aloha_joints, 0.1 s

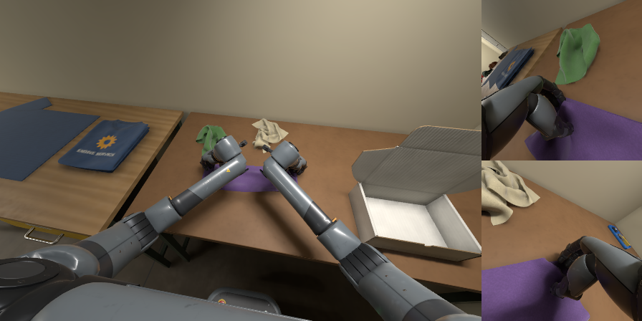R joints 29 13 -38 81 -8 -90 82, 617 -127 18, -2 2 -100, 75 -67 -3, 45, tips 17 16 124, 26 77 125, 6 78 124, -15 78 121. L joints 27 21 -38 87 -2 -99 96, 592 190 19, -2 -3 -100, -53 -85 4, 45, tips 17 -16 123, 26 -77 124, 6 -78 124, -15 -78 121. Torso joints 713. Base. Head 9 49. Camera 127 12 625, 65 10 -75, 15 -99 0
[0.468, 0.359, -0.668, 1.515, -0.032, -1.735, 1.667, 0.47, 0.017, -0.016, 0.123, 0.026, -0.077, 0.124, 0.006, -0.078, 0.124, -0.015, -0.078, 0.121, 0.499, 0.222, -0.659, 1.415, -0.133, -1.578, 1.439, 0.47, 0.017, 0.016, 0.124, 0.026, 0.077, 0.125, 0.006, 0.078, 0.124, -0.015, 0.078, 0.121, 0.713, 0.000, 0.000, 0.000, 0.151, 0.852]

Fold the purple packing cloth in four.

[0.468, 0.363, -0.665, 1.528, -0.031, -1.740, 1.657, 0.48, 0.017, -0.016, 0.123, 0.026, -0.078, 0.124, 0.006, -0.079, 0.124, -0.015, -0.078, 0.121, 0.498, 0.225, -0.657, 1.426, -0.130, -1.581, 1.429, 0.47, 0.017, 0.016, 0.124, 0.026, 0.077, 0.125, 0.006, 0.078, 0.125, -0.016, 0.078, 0.121, 0.713, 0.000, 0.000, 0.000, 0.151, 0.852]
